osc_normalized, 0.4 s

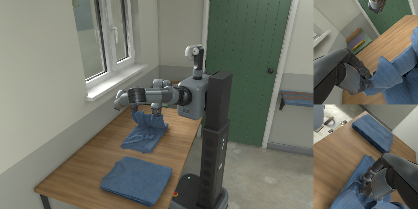R 270 142 181, 1 -20 -98, -27 94 -19, 1, tips 15 35 124, 24 51 125, 6 52 127, -13 47 121. L 459 199 179, 4 -16 -99, -28 95 -16, 0, tips 15 -38 124, 24 -53 125, 6 -55 126, -13 -48 121. Base. Camera -578 1266 895, 56 -72 -41, -80 -60 -3

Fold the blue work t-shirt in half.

[-0.103, 0.346, -0.106, -0.022, -0.071, 0.022, 1.00, 0.000, 0.000, 0.000, 0.000, 0.000, 0.000, 0.000, 0.000, 0.000, 0.000, 0.000, 0.000, -0.100, 0.337, -0.102, -0.033, -0.006, 0.000, 1.00, 0.000, 0.000, 0.000, 0.000, 0.000, 0.000, 0.000, 0.000, 0.000, 0.000, 0.000, 0.000, 0.000, 0.000, 0.000]
